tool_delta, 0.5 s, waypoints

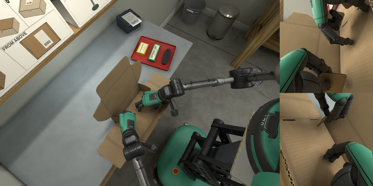R 79 797 295, -1 100 0, -100 -1 -6, 71, tips 15 4 125, 24 89 125, 6 91 125, -10 41 66, -21 39 60. L -44 760 221, -44 85 31, -20 24 -95, 0, tips 10 -43 123, 24 -55 126, 5 -55 126, -10 -43 56, -22 -42 51. Base. Camera 814, 4 90 43, 100 -5 0

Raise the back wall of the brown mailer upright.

R498499513503500501483t501507500i500496500m500495499r500500495l501501496 L511500521487522515500t512486495i497512495m501510495r500500500l500500500 B500500500
